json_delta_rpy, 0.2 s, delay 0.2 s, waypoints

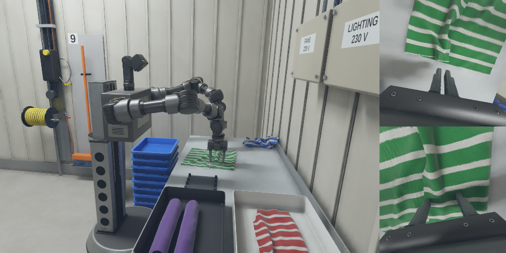R 593 -81 15, 0 0 -100, 100 -6 0, 63. L 590 150 76, 0 -21 -98, -100 1 0, 9. Base. Camera 609 -1401 558, -13 96 -25, 99 14 1

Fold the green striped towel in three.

{"right": {"position": {"x": -0.6, "y": 1.2, "z": 21.3}, "rotation": {"roll": 0.0, "pitch": -0.1, "yaw": 0.1}}, "left": {"position": {"x": 0.0, "y": 0.0, "z": 0.1}, "rotation": {"roll": -0.1, "pitch": -0.1, "yaw": 0.0}, "grip": 0.34}, "base": {"forward": -0.6, "left": 0.0, "turn_left": 0.0}}
